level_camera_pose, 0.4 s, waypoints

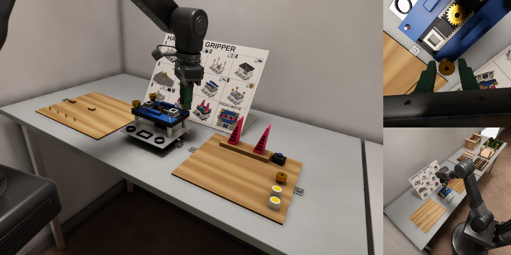R 2 287 685, 0 100 0, -31 0 95, 34. Base. Camera 399, 3 47 88, 100 -7 0
R500572421500600500469500595034 B500500500

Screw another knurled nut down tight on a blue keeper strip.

R500572421500600500441500581000
